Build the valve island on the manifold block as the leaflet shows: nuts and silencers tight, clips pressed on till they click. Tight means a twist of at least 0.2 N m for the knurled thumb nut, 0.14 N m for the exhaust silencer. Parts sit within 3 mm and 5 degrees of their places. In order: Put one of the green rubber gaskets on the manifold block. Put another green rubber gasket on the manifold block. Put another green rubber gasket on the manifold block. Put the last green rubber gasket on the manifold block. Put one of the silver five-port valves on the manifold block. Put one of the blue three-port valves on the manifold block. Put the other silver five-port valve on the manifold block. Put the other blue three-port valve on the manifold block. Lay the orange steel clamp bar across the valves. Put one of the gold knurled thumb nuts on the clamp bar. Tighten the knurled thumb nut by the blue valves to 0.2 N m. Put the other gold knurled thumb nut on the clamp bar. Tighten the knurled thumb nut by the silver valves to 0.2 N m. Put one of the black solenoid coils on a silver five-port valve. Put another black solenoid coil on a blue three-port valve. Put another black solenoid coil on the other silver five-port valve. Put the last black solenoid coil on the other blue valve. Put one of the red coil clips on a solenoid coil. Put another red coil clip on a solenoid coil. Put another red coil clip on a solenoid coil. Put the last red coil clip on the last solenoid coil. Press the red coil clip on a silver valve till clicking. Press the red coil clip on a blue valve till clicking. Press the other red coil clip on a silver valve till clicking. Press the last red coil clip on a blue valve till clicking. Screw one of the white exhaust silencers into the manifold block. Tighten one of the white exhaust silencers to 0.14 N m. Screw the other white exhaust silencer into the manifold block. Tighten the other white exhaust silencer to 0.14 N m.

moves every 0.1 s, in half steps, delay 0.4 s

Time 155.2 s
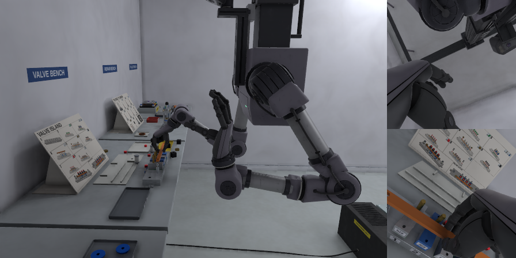C514 R459610582500600500400500503011t514534624i522559625m505560625r488543556l472539551e553601573 L505533437424438520440578515096t515512623i526395624m505394625r484394622l460398603e604585430

R501514502499502503500
R501510502
R500506500
hold
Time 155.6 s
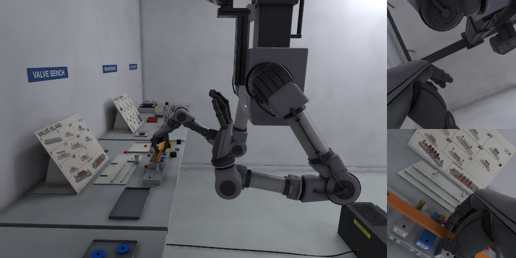C514 R459611582500600500400500504011t514534624i522559625m505560625r488543556l472539551e553601573 L505533437424438520440578515096t515512623i526395624m505394625r484394622l460398603e604585431

hold
hold
R498502501499500498500
R498504501
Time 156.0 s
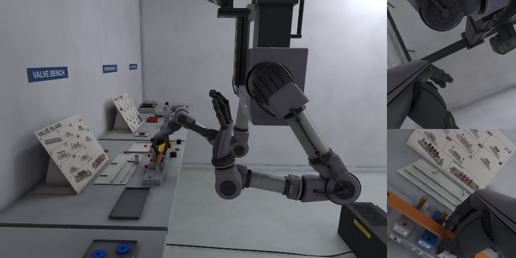C514 R459614582499600499400499504011t514534624i522559625m505560625r488543556l472539551e555601573 L505533437424438520440578515096t515512623i526395624m505394625r484394622l460398603e604585431

R499506503499500498500
R501508502
R500504500
hold
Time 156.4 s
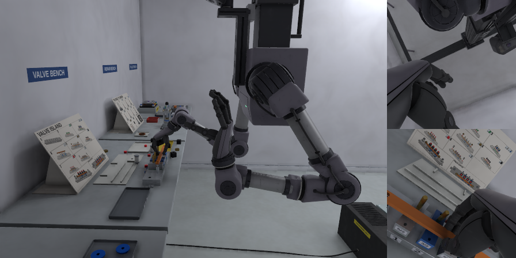C514 R459614582500600499400500504011t514534624i522559625m505560625r488543556l472539551e555601573 L505533437424438520440578515096t515512623i526395624m505394625r484394622l460398603e604585431

hold
R500506500
R500512500
R500510500
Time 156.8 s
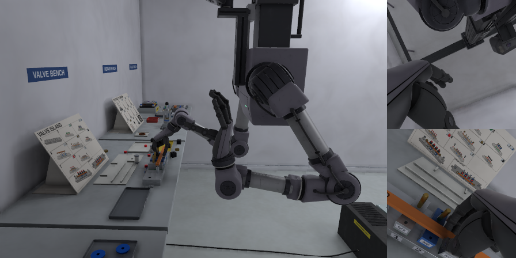C514 R459616582500600499400501504011t514534624i522559625m505560625r488543556l472539551e555601573 L505533437424438520440578515096t515512623i526395624m505394625r484394622l460398603e604585431

R500502500
hold
hold
R500502500t502510497i500495498m500495498
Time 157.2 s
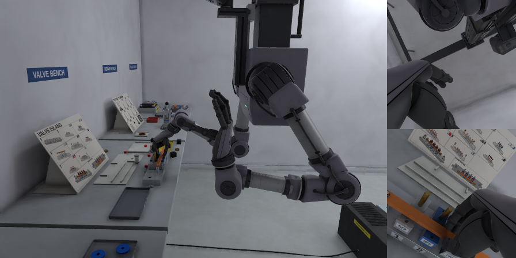C514 R459617582500600499400500504011t514534624i522559625m505560625r488543556l472539551e556601573 L505533437424438520440578515096t515512623i526395624m505394625r484394622l460398603e604585431

Rt500499500i500499500m500499500
R500500500i500501500m500501500
hold
Rt500500499i500502500m500502500
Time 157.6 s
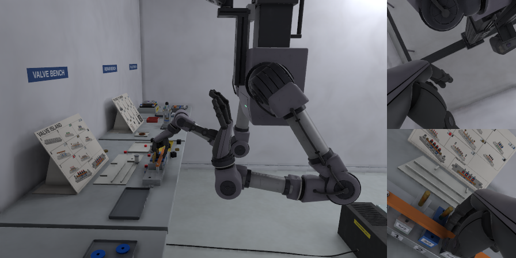C514 R459617582500600499400500504011t514534624i521559625m505560625r488543556l472539551e556601573 L505533437424438520440578515096t515512623i526395624m505394625r484394622l460398603e604585431

Ri500502500
Rt500496500i501506500m500506500
Rt500495500i501508500r500498504l500499504
Rt501497500i501508500r500498506
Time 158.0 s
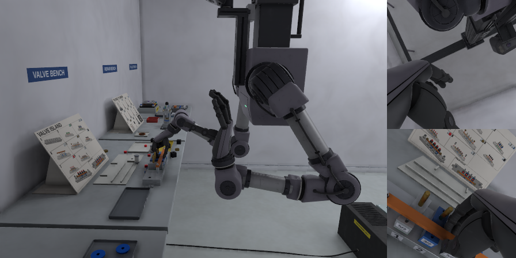C514 R459617582500600499400500504015t514531624i522560625m505561625r488543556l472539551e556601573 L505533437424438520440578515096t515512623i526395624m505394625r484394622l460398603e604585431

Rm500501500r500498507l500499505
R500486500r500499506l500499505
R500460500
R495442512500496500500i500498500
R488438532500490500500i500497500l500500501
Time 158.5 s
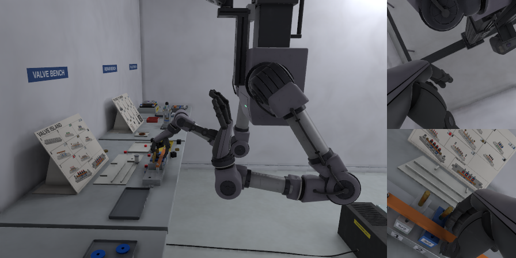C514 R459617582500600499400500504025t514527624i522567625m505566625r488541560l473538554e556601573 L505533437424438520440578515096t515512623i526395624m505394625r484394622l460398603e604585431

R478454560500484500500
R470480583500476500500
R464496597500472500500
R464500600498472501500
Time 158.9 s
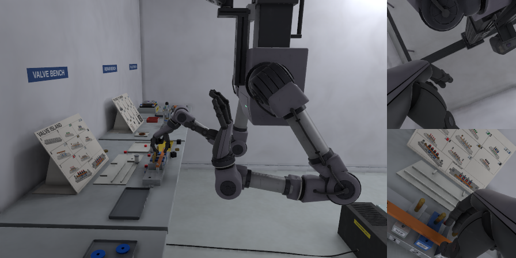C514 R459610583500600499400500503026t515527624i522569625m505566625r489540565l473537559e553601576 L505533437424438520440578515096t515512623i526395624m505394625r484394622l460398603e604585430

R462500601498472501500
R464500600498472501500
R463500603498472501500
R461500604501472502500
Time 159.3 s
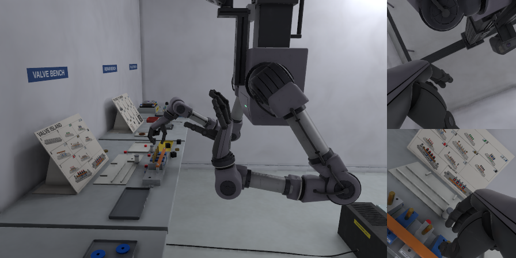C514 R452604599501600500401501486025t515527624i522567625m505566625r489540566l473538559e551587608 L505533437424438520440578515096t515512623i526395624m505394625r484394622l460398603e604585430

R463500598501472502500
R464502600501470502500
R481500590501468502500
R512500571500466500500
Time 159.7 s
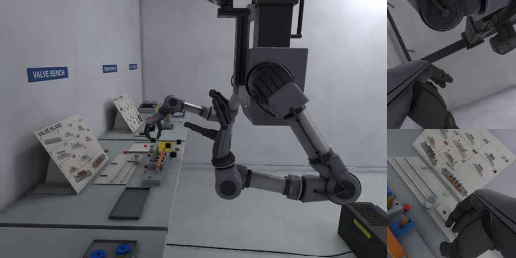C514 R444604621501600499406501465025t515527624i522567625m505566625r489540566l473538559e545572625 L505533437424438520440578515096t515512623i526395624m505394625r484394622l460398603e604585430

R542502552502464499500
R568502536503464501500
R578500526503464501500
R579500523500464500500
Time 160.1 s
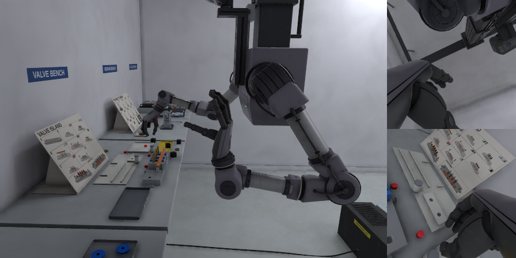C514 R437604642500600498417499445025t515527624i522567625m505566625r489540566l473538559e528565624 L505533437424438520440578515096t515512623i526395624m505394625r484394622l460398603e604585431

R579500523499464498500
R579500523499464498500
R579502523500464500500
R579506523500464500500
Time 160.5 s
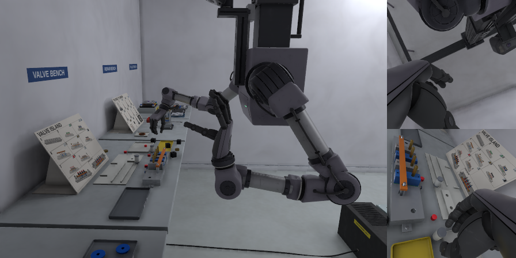C514 R450604651500600500435500424025t515527624i522567625m505566625r489540566l473538559e532559630 L505533437424438520440578515096t515512623i526395624m505394625r484394622l460398603e604585430

R562520516499472498500
R532542508499486498500
R509544500
R501524497
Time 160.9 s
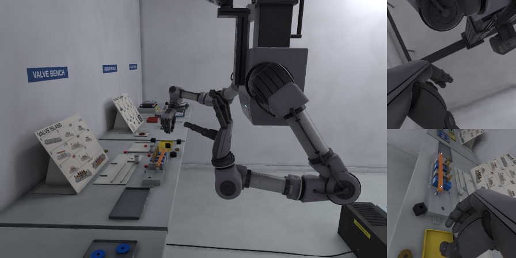C514 R467604657500600500459500409025t515527624i522567625m505566625r489540566l473538559e541552637 L505533437424438520440578515096t515512623i526395624m505394625r484394622l460398603e604585430

hold
hold
hold
R500524500502500499500t500495500i500504500m500505500
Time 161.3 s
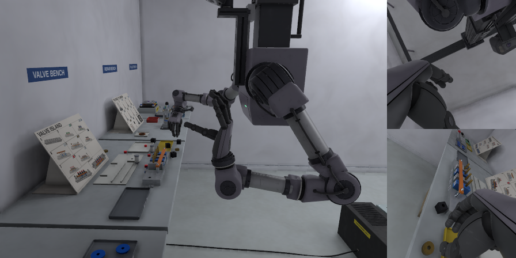C514 R475611659500600499471499404025t515527624i522567625m505566625r489540566l473538559e543553637 L505533437424438520440578515096t515512623i526395624m505394625r484394622l460398603e604585431

R501548502t500494500i501506500m500506500
R501560502
R499562503
R499556503
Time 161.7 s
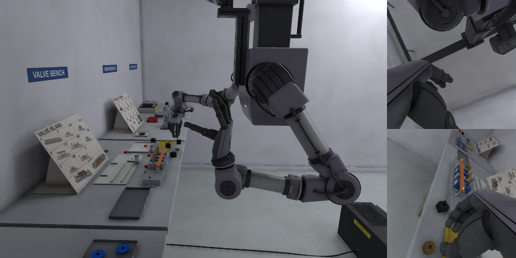C514 R475612659500600499471499404025t515527624i522567625m505566625r489540566l473538559e543554636 L505533437424438520440578515096t515512623i526395624m505394625r484394622l460398603e604585431

R499548503
R500536500
R500524500
R500512500
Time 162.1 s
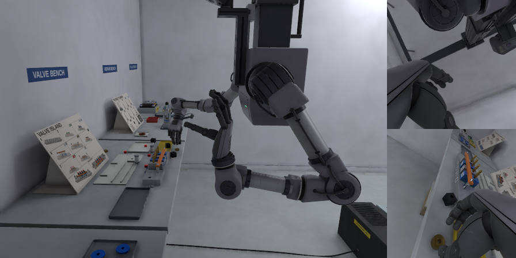C514 R476624660500600499471500404036t515521624i523572625m505572625r489540566l473538559e537559632 L505533437424438520440578515096t515512623i526395624m505394625r484394622l460398603e604585431

hold
hold
Rt500501500i500499500m500499500
Rt500505500i500496500m500495500
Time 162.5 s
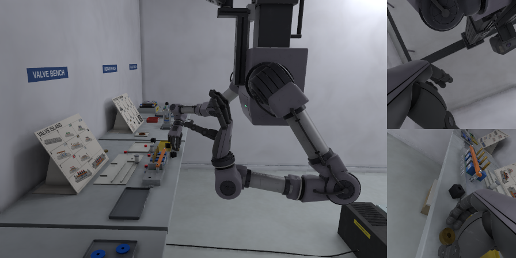C514 R476632660500600500471500404036t515521624i523573625m505572625r489540566l473538559e531562628 L505533437424438519440578515096t515512623i526395624m505394625r484394622l460398603e604585431

hold
Ri500496500m500495500
Rt500503500i500496500m500495500
Rt500503500i500496500m500495500
Ri500496500m500495500
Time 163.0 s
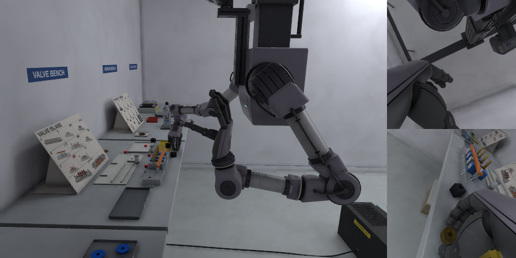C514 R476633660500600500471500404031t515524624i523570625m505570625r489540566l473538559e531562628 L505533437424438520440578515096t515512623i526395624m505394625r484394622l460398603e604585431

Rt500503500i500496500m500499500
Rt500498500i500496500m500501500
Rt500499500i500499500m500499499
Rt501507498i500497499m500495498l500500499
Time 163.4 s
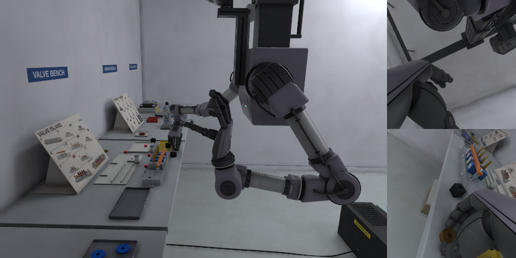C514 R476633660500600500471500404023t515527624i522566625m505564625r489540566l473538559e531562628 L505533437424438520440578515096t515512623i526395624m505394625r484394622l460398603e604585431

Rt501515496i500495498m500492497r500500497l500500497
Rt501510498i500497499m500495499
Rt500510498i500496499m500495499r500500497
Rt501511498i500495499m500493498r500500497l500500498
Rt501513497i500494498m500493497l500500498
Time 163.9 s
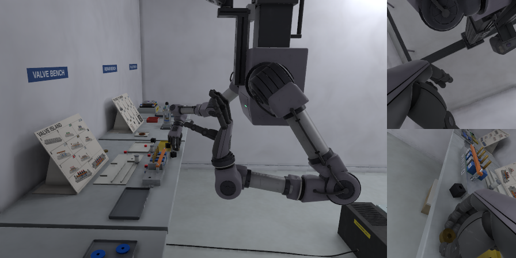C514 R476633660500600500471500404022t515527624i522563625m505563625r489540566l473538559e531562628 L505533437424438520440578515096t515512623i526395624m505394625r484394622l460398603e604585431

Rt501514496i499493498m500492497r500500497l500500498
Rt501515496m500491497r500501497l500501498
R500490500i499493498l500501498
R500478500t501516496r500501498l500501498
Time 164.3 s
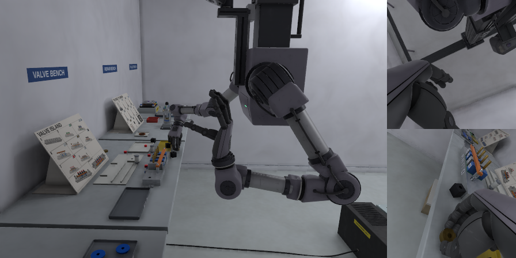C514 R476633660500600500471500404019t515528624i522563625m505563625r489540562l473538556e531562628 L505533437424438520440578515096t515512623i526395624m505394625r484394622l460398603e604585431

R501468502m500491496r500501498l500501498
R501462502t501517495i499492498
R500474500m500490496r500501499l500501499
Rr500501499l500501499
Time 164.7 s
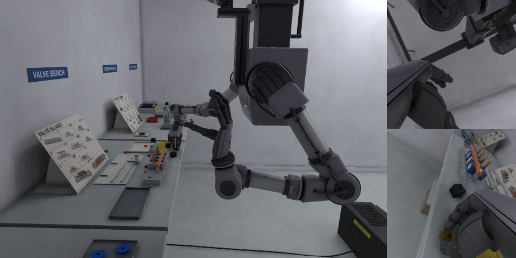C514 R475632660500600500471500404019t515529624i522562625m505562626r488541558l473538553e532562628 L505533437424438520440578515096t515512623i526395624m505394625r484394622l460398603e604585431

R499500498500500500500t501518495r500501499
Rt501518494
hold
Rt501519494i499491497m500489495
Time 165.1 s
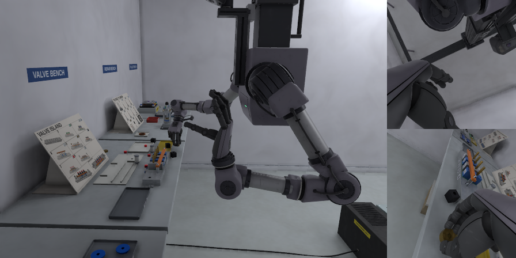C514 R476625660500600500471500404018t515529624i522562625m505562625r488542556l472539552e536560631 L505533437424438520440578515096t515512623i526395624m505394625r484394622l460398603e604585430

R500492500e497494499 L500494500e500494500
R500482500t501519494e497482499 L500482500e500482500
R498470501e497470499 L500470500e500468500
R500458500e500460500 L500458500e500460500
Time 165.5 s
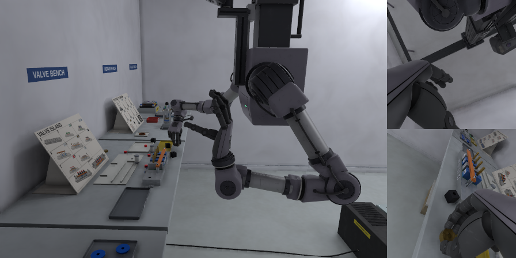C514 R476625660501600500471501404018t515529624i522562625m505562626r488543555l472540551e536560631 L505533437424438520440578515096t515512623i526395624m505394625r484394622l460398603e604585431

R500450500e505456504 L500450500e501458497
R501450502e505456504 L500450500e500458496
R500454500e504458503 L500456500e501460497
R500460500e500460500 L500462500e500460500
